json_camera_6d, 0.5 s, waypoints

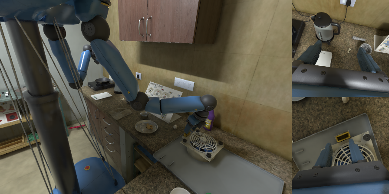R 252 185 776, -15 71 69, 87 -23 43, 44. L -377 -298 1304, 51 48 71, 67 30 -68, 94. Base. Camera 1326, 3 -92 -39
{"right": {"position": [0.252, 0.185, 0.776], "rotation": [-0.462, -0.662, 0.590, 0.875, -0.231, 0.426], "gripper": 0.044}, "left": {"position": [-0.377, -0.298, 1.304], "rotation": [0.543, -0.823, 0.167, 0.666, 0.302, -0.682], "gripper": 0.094}, "base": [0.000, 0.000, 0.000]}

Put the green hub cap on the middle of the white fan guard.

{"right": {"position": [0.252, 0.250, 0.673], "rotation": [0.171, -0.634, 0.754, 0.981, 0.037, -0.192], "gripper": 0.044}, "left": {"position": [-0.377, -0.298, 1.304], "rotation": [0.543, -0.823, 0.166, 0.666, 0.302, -0.682], "gripper": 0.094}, "base": [0.000, 0.000, 0.000]}
